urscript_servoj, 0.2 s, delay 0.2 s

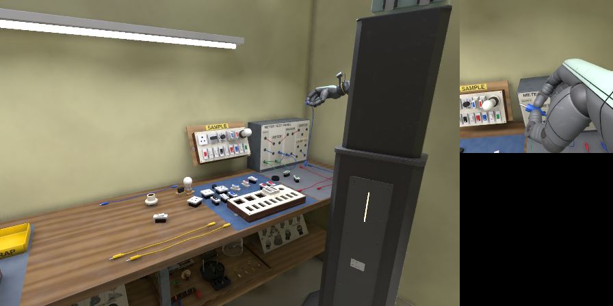R joints -41 8 143 46 -97 28, 245 418 443, -50 52 -69, 57 80 19, 0, tips 23 42 128, 25 66 131, 8 54 78, -14 51 70. Torso joints 766. Base. Camera -1071 -144 551, 74 62 -26, 65 -76 0
servoj([-0.7195, 0.1470, 2.4915, 0.8018, -1.6876, 0.4917])
rq_move(255)
set_thumb([0.023, 0.042, 0.128])
set_index([0.025, 0.066, 0.131])
set_middle([0.008, 0.054, 0.078])
set_ring([-0.014, 0.051, 0.070])
set_torso([0.766])
set_base([0.000, 0.000, 0.0000])

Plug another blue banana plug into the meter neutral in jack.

servoj([-0.8070, -0.0354, 2.3196, 0.5326, -1.2705, 0.3584])
set_thumb([0.024, 0.050, 0.125])
set_index([0.026, 0.059, 0.128])
set_middle([0.008, 0.054, 0.076])
set_ring([-0.014, 0.052, 0.068])
set_base([0.000, 0.000, -0.0004])
